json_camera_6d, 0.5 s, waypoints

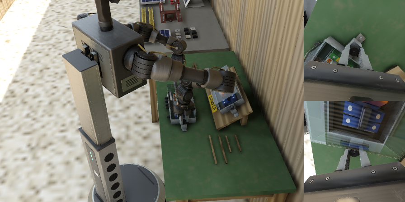R 184 114 1832, 6 76 65, 88 -35 33, 26. L 170 -96 2082, 5 76 65, 85 -38 37, 26. Base. Camera 1329, -5 -76 -65
{"right": {"position": [0.184, 0.114, 1.832], "rotation": [-0.480, -0.549, 0.684, 0.875, -0.350, 0.334], "gripper": 0.026}, "left": {"position": [0.170, -0.096, 2.082], "rotation": [-0.530, -0.526, 0.665, 0.846, -0.379, 0.375], "gripper": 0.026}, "base": [0.000, 0.000, 0.000]}

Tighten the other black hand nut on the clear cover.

{"right": {"position": [0.184, 0.114, 1.832], "rotation": [0.104, -0.649, 0.754, 0.993, 0.024, -0.116], "gripper": 0.000}, "left": {"position": [0.170, -0.096, 2.082], "rotation": [0.042, -0.648, 0.761, 0.998, -0.015, -0.067], "gripper": 0.000}, "base": [0.000, 0.000, -0.001]}
